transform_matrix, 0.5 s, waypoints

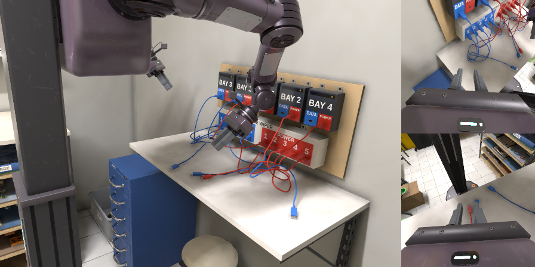R 388 -60 121, -67 25 -70, 36 93 -1, 26. L 451 358 240, 44 -44 -79, -70 -71 0, 26. Base. Camera -198 -738 453, 58 75 -31, 80 -59 5
right matrix: -0.653 0.359 -0.667 0.388 0.256 0.933 0.252 -0.060 0.713 -0.006 -0.701 0.121; gripper: 0.026
left matrix: 0.560 -0.703 0.438 0.451 -0.551 -0.711 -0.436 0.358 0.618 0.003 -0.786 0.240; gripper: 0.026
base: 0.000 0.000 0.000

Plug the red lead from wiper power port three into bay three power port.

right matrix: -0.653 0.359 -0.667 0.388 0.257 0.933 0.251 -0.059 0.713 -0.007 -0.702 0.054
left matrix: 0.560 -0.703 0.438 0.451 -0.552 -0.711 -0.436 0.357 0.618 0.003 -0.786 0.239
